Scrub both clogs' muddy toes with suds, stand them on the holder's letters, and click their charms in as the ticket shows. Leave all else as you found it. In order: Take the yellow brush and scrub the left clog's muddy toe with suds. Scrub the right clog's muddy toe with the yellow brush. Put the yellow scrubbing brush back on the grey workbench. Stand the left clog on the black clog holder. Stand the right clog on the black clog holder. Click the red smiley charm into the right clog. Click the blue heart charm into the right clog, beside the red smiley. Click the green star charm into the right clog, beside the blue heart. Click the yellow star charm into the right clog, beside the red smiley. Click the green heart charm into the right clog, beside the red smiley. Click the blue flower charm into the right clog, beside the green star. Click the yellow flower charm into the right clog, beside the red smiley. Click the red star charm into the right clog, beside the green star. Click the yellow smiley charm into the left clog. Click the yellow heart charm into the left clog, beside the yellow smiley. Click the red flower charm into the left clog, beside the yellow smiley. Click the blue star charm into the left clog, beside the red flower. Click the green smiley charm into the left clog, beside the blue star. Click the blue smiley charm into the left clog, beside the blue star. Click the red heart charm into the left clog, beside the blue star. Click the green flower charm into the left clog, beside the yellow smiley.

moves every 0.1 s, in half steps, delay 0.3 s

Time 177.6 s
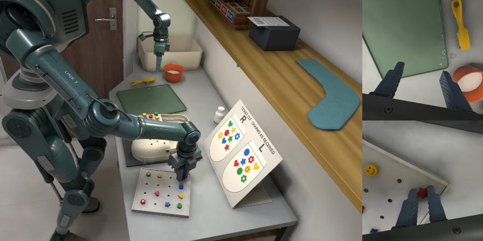C537 R522713441500600499580500561017e459626414 L492674581500600500503500600060e440590628

R497410505501528502500
R476410534501540502500
R457426566500548500500
R441458591498548501500
R433488603500544503500e495530525
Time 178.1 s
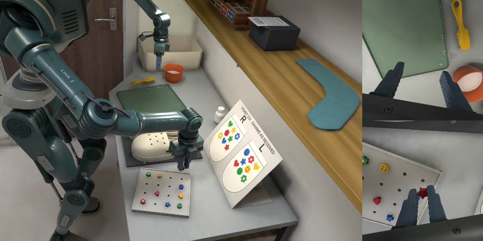C537 R521696442500600500588500547017e459622407 L492674581500600500503500600060e440590628

R428504609501542502500
R431506610500542500500
R432504608500540500500
R431504607500540500500
R434504599500538500500
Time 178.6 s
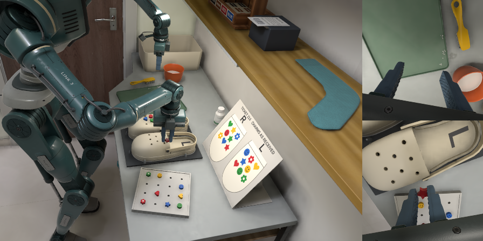C537 R504689468500600500600500506017e457626409 L492674581500600500503500600060e440590628

R444504588500534500500
R460504564501524502500
R476502539501514502500
R489500518500508500500
R497500505
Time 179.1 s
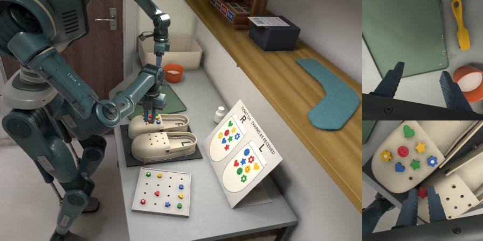C537 R488690493500600499597500474017e457635425 L492674581500600500503500600060e440590628

hold
hold
R500512500
R500524500e489510502
R500526500
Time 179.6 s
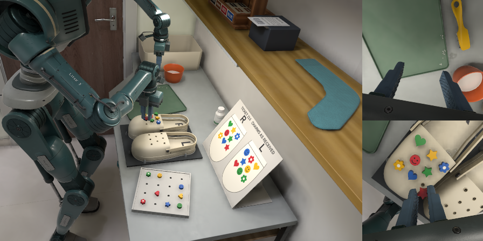C537 R485690498500600500595500468017e457636429 L492674581500600500503500600060e440590628

R498520501
R500516500
R500514500
hold
hold
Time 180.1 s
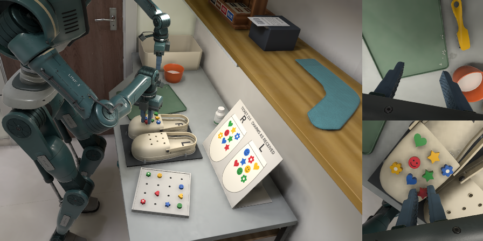C537 R484696498500600500595500468017e455638430 L492674581500600500503500600060e440590628

hold
R500504500500500500510
R500504500500500500505
hold
hold
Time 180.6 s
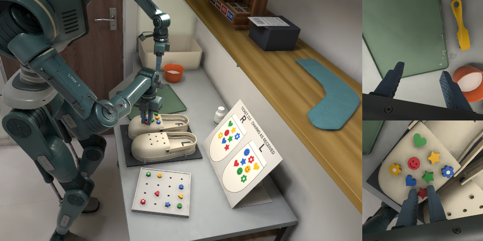C537 R485696498500600499595500468017e455638430 L492674581500600500503500600060e440590628

R500490500
R500476500
R502474499
R502490499
hold
